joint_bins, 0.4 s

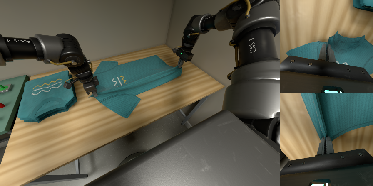R joints -57 137 17 71 -47 37 27, 568 -575 888, 4 1 -100, 100 2 4, 4. L joints 113 2 -121 88 -60 22 -93, 553 55 887, 4 1 -100, 100 2 4, 4. Torso joints 642. Base. Head -25 51. Camera 120 -32 1333, 57 -27 -77, -42 -91 0

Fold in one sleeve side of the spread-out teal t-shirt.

140 132 128 122 126 134 125 0 142 129 130 124 124 131 123 9 128 128 128 128 128 128
